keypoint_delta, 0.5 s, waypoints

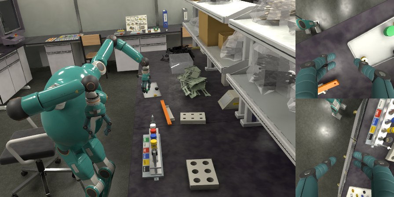R -268 602 990, 0 100 0, 97 0 26, 42, tips 0 -30 146, 12 29 146, -12 29 147. L -72 813 1941, -1 100 0, 44 0 90, 44, tips 0 31 146, 12 -30 146, -12 -30 146. Base. Camera 1702, -3 42 91, 100 8 0

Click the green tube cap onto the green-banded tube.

R500500500505500501496500499t500501500i500500500m500500500 L491535656484500505515500494t500500500i500499500m500499500 B500500500
